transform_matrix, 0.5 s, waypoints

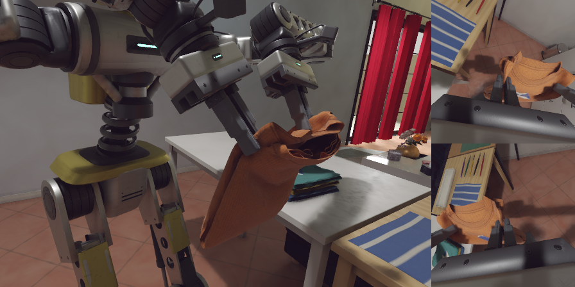R 424 -77 1042, 56 27 -79, 14 -96 -24, 6. L 424 81 1042, 56 -21 -80, -10 -98 18, 6. Base. Camera 605 -353 1130, -63 73 -28, 74 67 6
right matrix: 0.820 0.137 0.555 0.424 -0.024 -0.962 0.273 -0.077 0.572 -0.238 -0.785 1.042; gripper: 0.006
left matrix: 0.822 -0.104 0.560 0.424 0.019 -0.978 -0.209 0.081 0.569 0.182 -0.802 1.042; gripper: 0.006
base: 0.000 0.000 0.000

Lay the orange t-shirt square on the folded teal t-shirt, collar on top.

right matrix: 0.820 0.136 0.556 0.423 -0.024 -0.962 0.272 -0.077 0.572 -0.237 -0.786 1.042; gripper: 0.007
left matrix: 0.822 -0.104 0.561 0.423 0.018 -0.978 -0.208 0.081 0.570 0.181 -0.801 1.042
base: 0.105 0.000 0.000
